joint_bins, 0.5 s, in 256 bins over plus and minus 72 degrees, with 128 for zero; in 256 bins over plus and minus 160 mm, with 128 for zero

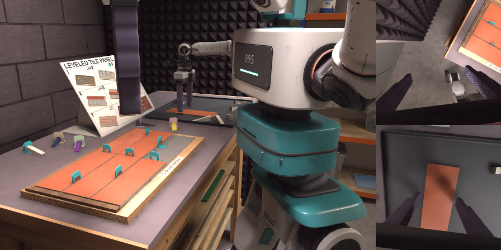R joints 87 126 -89 107 -89 88 21, 164 -618 933, 0 0 -100, -63 -78 0, 85. L joints 139 41 -116 83 124 -103 37, 458 267 1192, 0 0 -100, 0 -100 0, 128. Torso joints 366. Base. Camera 475 686 1277, -23 -92 -31, -97 24 -1

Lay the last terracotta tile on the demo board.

132 127 121 128 125 125 128 89 128 129 128 129 128 129 128 255 132 128 128 128
